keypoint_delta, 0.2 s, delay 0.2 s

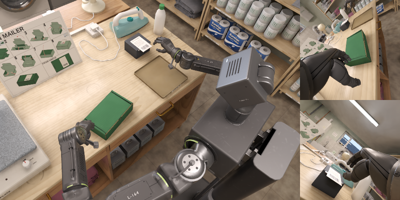R 116 932 989, -58 63 53, -44 -78 45, 24, tips 12 21 104, 18 57 105, 4 57 105, -11 58 103, -23 60 92. L -177 947 444, 0 100 0, -12 0 -99, 60, tips 13 -3 104, 17 -76 105, 3 -76 105, -10 -76 102, -23 -78 91. Base. Camera 1945, 7 83 56, 100 -9 0

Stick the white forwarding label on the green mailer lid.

R506502506507502506504494509t500500500i500500499r500500500l500500500 L500500500499500495500500504t500500500i500500500m500500500r500500500l500500500 B500500500
